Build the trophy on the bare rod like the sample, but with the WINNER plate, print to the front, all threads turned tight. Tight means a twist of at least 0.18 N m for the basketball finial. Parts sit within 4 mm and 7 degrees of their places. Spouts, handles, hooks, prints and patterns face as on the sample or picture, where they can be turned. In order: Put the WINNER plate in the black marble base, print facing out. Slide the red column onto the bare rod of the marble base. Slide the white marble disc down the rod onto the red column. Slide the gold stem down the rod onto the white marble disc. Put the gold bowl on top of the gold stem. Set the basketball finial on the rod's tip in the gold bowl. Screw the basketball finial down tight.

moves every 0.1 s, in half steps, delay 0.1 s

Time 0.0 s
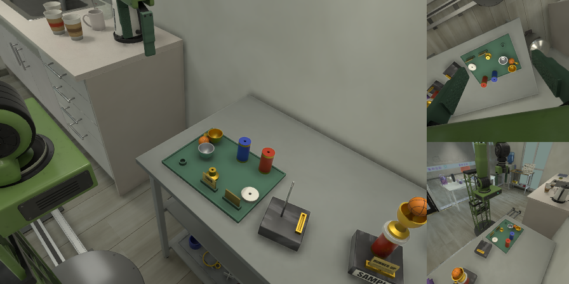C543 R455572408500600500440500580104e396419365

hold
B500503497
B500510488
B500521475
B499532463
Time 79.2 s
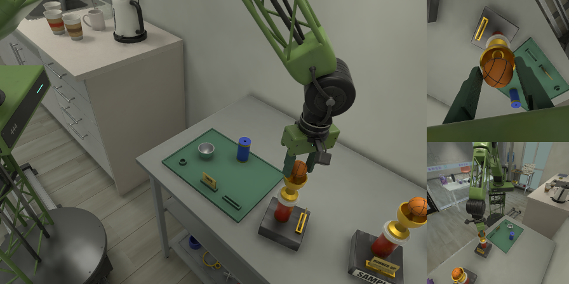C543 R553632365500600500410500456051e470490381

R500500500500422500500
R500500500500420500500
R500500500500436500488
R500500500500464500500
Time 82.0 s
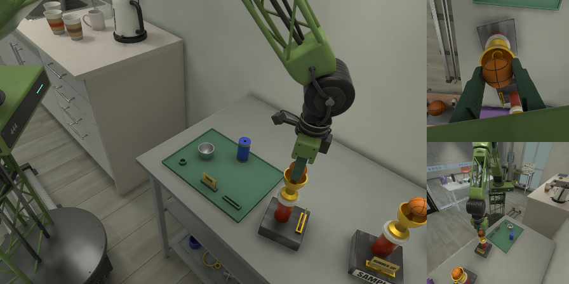C543 R553633365500600500555500584041e470490381

R500500500500580500500
R500500500500580500500
R500500500500580500500
R500500500500582500500
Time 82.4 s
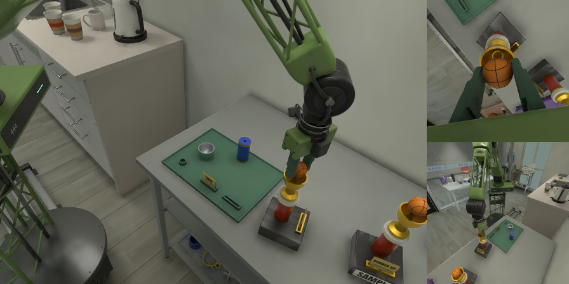C543 R553633365500600500593500536041e470490381

R500500500500582500500
R500500500500580500500
R500500500500580500500
R500500500500580500500
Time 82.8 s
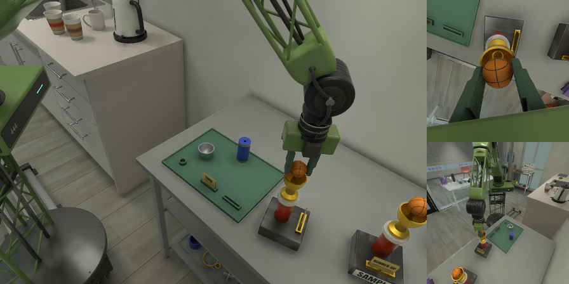C543 R553633365500600500597500475041e470490381

R500500500500580500500
R500500500500582500500
R500500500500582500500
R500500500500580500500
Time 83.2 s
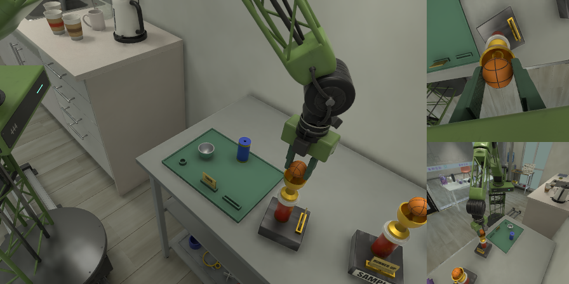C543 R553633365500600500563500423041e470490381

R500500500500580500500
R500500500500580500500
R500500500500562500500
R500500500500530500500
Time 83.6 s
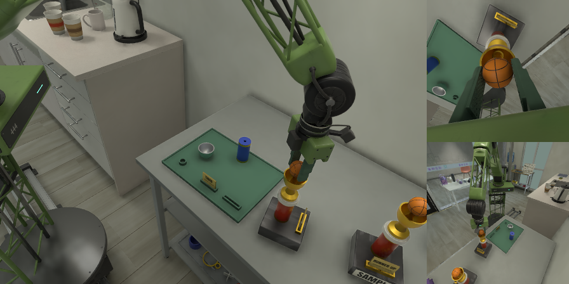C543 R553633365500600500509500400041e470490381

hold
hold
R500500500500496500510
R500500500500488500500
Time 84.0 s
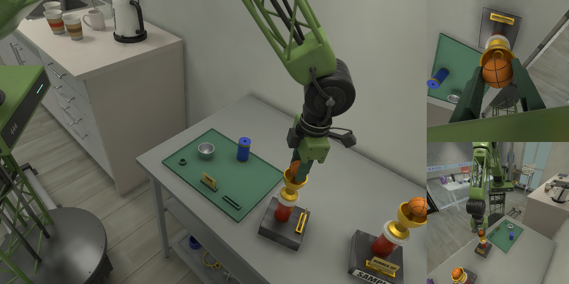C543 R553633365500600500502500400041e470490381

R500500500500462500500
R500500500500434500500
R500500500500422500500
R500500500500420500500
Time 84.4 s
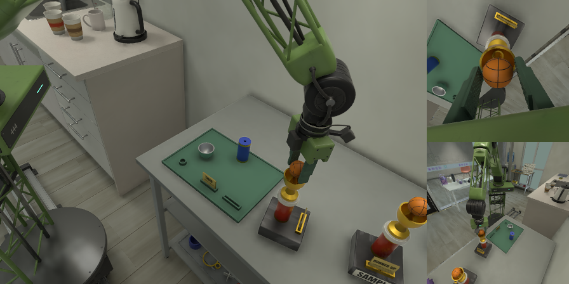C543 R553633365500600500537500407051e470490381

R500500500500420500500
R500500500500420500500
R500500500502420501500
R500500500502422501500
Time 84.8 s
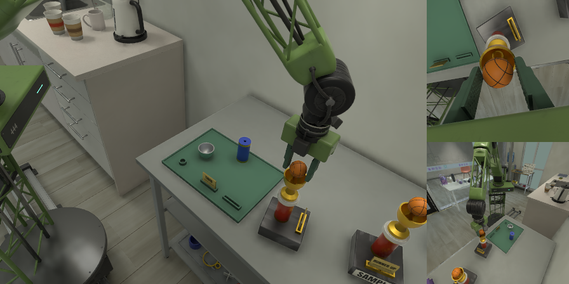C543 R553633365500600500584500446051e470490381

R500500500500422500500
R500500500500420500500
R500500500500420500500
R500500500500420500500
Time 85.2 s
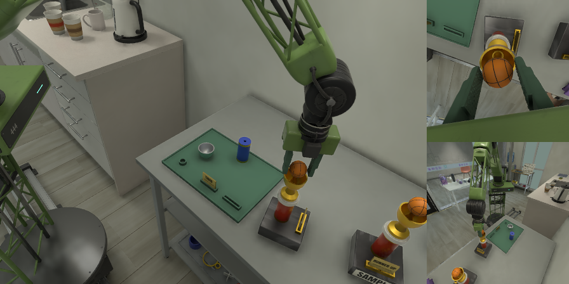C543 R553633365500600500600500504051e470490381

R500498500500420500500
R500500500500420500500
R500500500500420500500
R500500500500422500500
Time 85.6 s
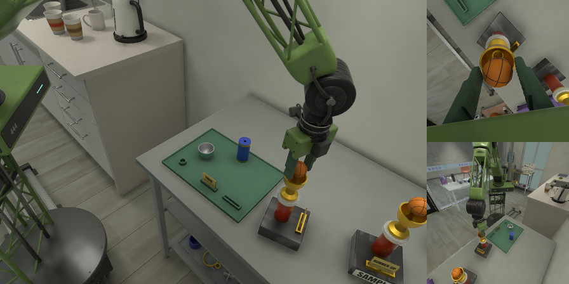C543 R553633365500600500579500562051e470490381

R500500500500422500500
R500500500500420500500
R500500500500420500500
R500500500500420500500
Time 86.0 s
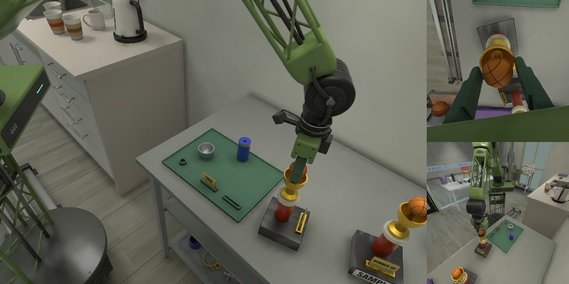C543 R553633365500600500529500596051e470490381

R500500500500420500500
R500500500500420500500
R500500500500422500500
R500500500500422500500
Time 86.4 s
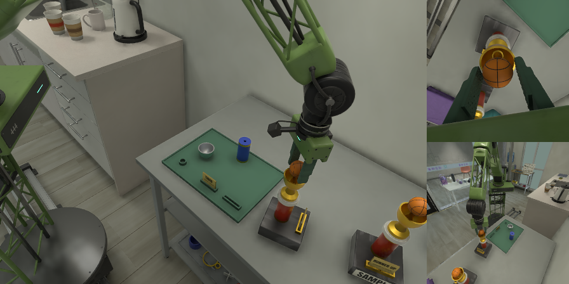C543 R553632365500600500468500595051e470490381

R500500500500420500500
R500500500500420500500
R500500500500420500500
R500500500500420500500
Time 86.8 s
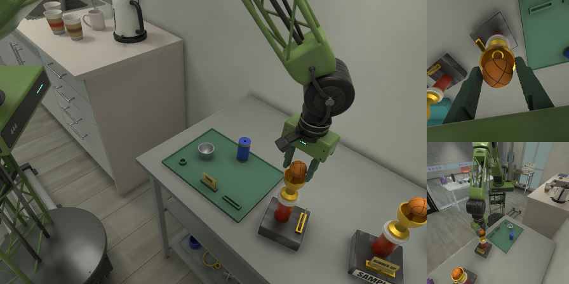C543 R553633365500600500419500559051e470490381

R500500500500420500500
R500500500500422500500
R500500500500422500500
R500500500500420500500
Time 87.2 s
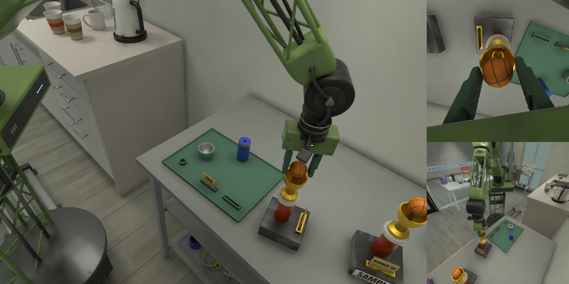C543 R553633365500600500400500501051e470490381

R500500500500420500500
R500500500500420500500
R500500500500420500500
R500500500500420500500
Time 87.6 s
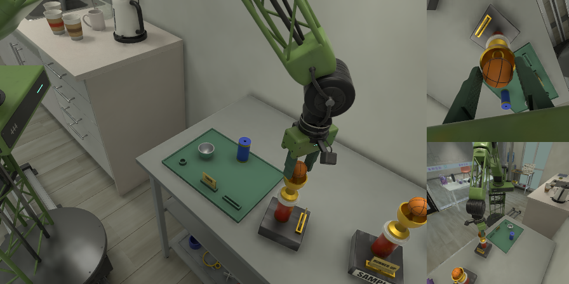C543 R553633365500600500418500443051e470490381

R500500500500420500500
R500500500500436500488
R500500500500464500500
R500500500500504500500
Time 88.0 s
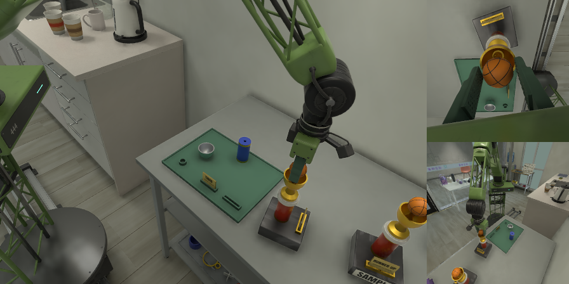C543 R553633365500600500458500409046e470490381

R500500500500548500500
R500500500500572500500
R500500500500578500500
R500500500500580500500
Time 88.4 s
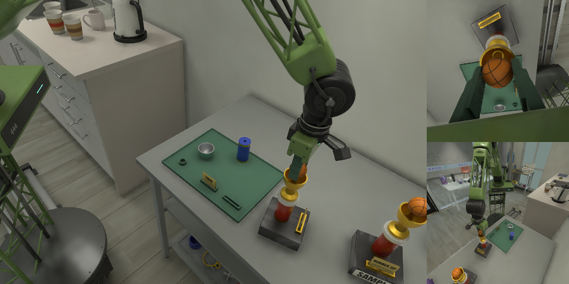C543 R553633365500600500428500431041e470490381

R500500500500578500500
R500500500500578500500
R500500500500578500500
R500500500500578500500
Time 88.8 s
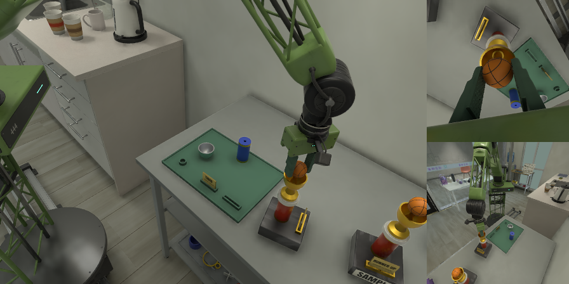C543 R553633365500600500401500485041e470490381

R500500500500578500500
R500500500500578500500
R500500500500576500500
R500500500500576500500
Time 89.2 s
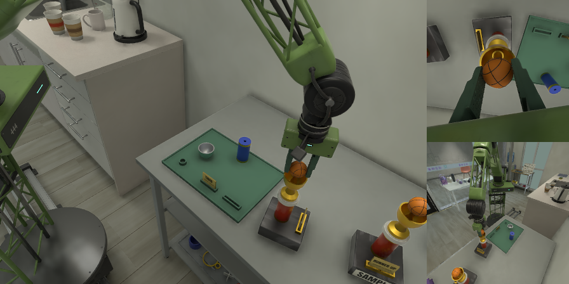C543 R553633365500600500410500544041e470490381

R500500500500578500500
R500500500500578500500
R500500500500578500500
R500500500500580500500
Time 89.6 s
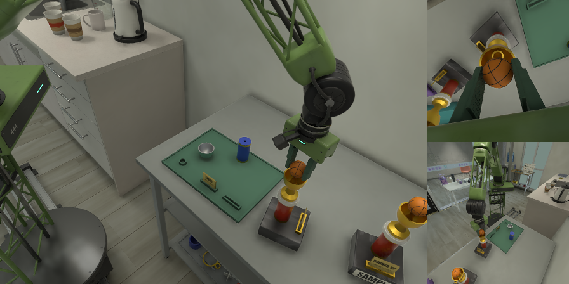C543 R553633365500600500450500587041e470490381

R500500500500580500500
R500500500500580500500
R500500500500580500500
R500500500500580500500
